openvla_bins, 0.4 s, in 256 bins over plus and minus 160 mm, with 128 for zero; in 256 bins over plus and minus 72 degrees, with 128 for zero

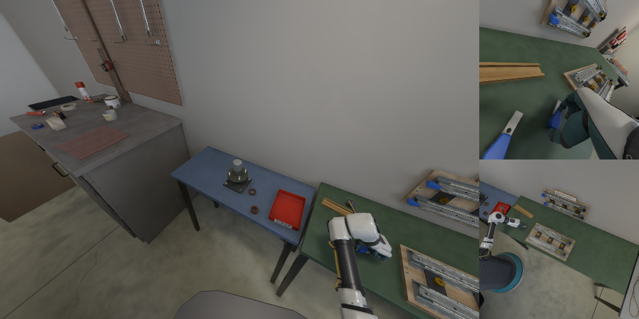R 489 351 628, 0 77 64, 100 4 -5, 22, tips 16 21 125, 15 72 126, 6 43 74, -10 40 66, -22 39 59. Base. Camera 698, 0 -77 -64

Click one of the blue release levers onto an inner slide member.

128 128 128 128 128 128 9 131 157 116 133 101 115 129 128 125 128 128 125 128 128 125 128 128 128
